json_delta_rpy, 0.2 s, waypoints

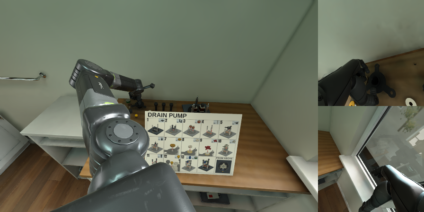R 441 -211 1309, 0 0 -100, 100 0 0, 96, tips 15 -12 123, 21 106 124, 4 106 125, -13 107 122, -28 104 102. L 193 796 900, 0 0 -100, -5 -100 0, 28, tips 16 -17 106, 16 -77 107, 6 -43 74, -10 -40 66, -21 -39 60. Base. Head 65 41. Camera 26 79 1485, 32 69 -65, 91 -42 0

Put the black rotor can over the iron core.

{"right": {"position": {"x": -0.1, "y": 0.0, "z": 0.0}}, "left": {"position": {"x": -0.4, "y": 0.8, "z": -0.1}, "thumb": {"thumb_x": 0.3, "thumb_y": 0.3, "thumb_z": -0.2}, "index": {"index_x": 0.0, "index_y": -0.1, "index_z": 0.1}, "middle": {"middle_x": 0.0, "middle_y": 0.0, "middle_z": 0.1}, "ring": {"ring_x": -0.1, "ring_y": 0.0, "ring_z": -0.5}, "little": {"little_x": 0.2, "little_y": 0.0, "little_z": 0.1}}, "base": {"forward": 0.0, "left": 0.1, "turn_left": 0.0}}
